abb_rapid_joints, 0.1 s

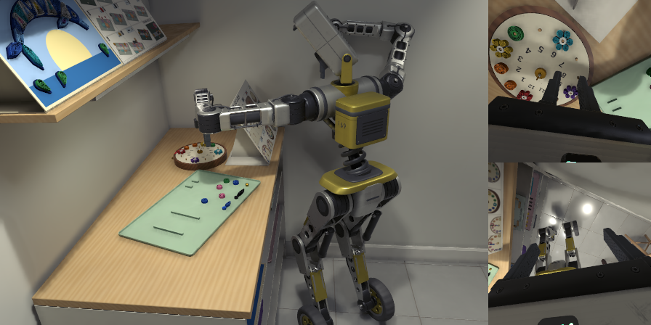R joints 137 46 -107 109 -54 98 -120, 359 -184 301, 0 0 -100, 0 -100 0, 110. L joints 91 79 -90 98 -90 90 -81, 405 438 98, 1 0 -100, -99 17 -1, 29. Torso joints 388. Base. Camera -1227 981 823, 82 -36 -44, -43 -90 -7
T_ROB_R: MoveAbsJ [137.3,46.0,-106.6,108.6,-53.9,97.7,-119.8], vmax, fine, tool0;
T_ROB_R: g_MoveTo 110.0;
T_ROB_L: MoveAbsJ [90.8,79.4,-90.0,98.1,-89.9,90.5,-80.8], vmax, fine, tool0;
T_ROB_L: g_MoveTo 29.0;
Set_torso [388.1];
Set_base [0.0,0.0,0.0];

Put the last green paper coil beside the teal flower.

T_ROB_L: MoveAbsJ [89.7,91.5,-88.9,108.8,-90.0,90.9,-80.8], vmax, fine, tool0;
Set_base [-0.1,0.0,0.0];
